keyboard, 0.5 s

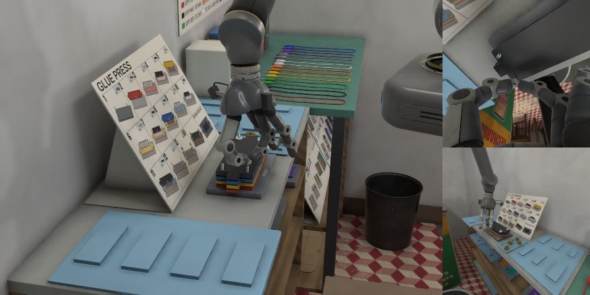R 53 540 1188, 4 99 -10, 73 4 69, 9, tips 0 -18 158, 30 112 167, 0 13 161, -30 106 170. Base. Camera 616, 0 39 92, 100 1 0

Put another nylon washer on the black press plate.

> f1 s1 k3 x9
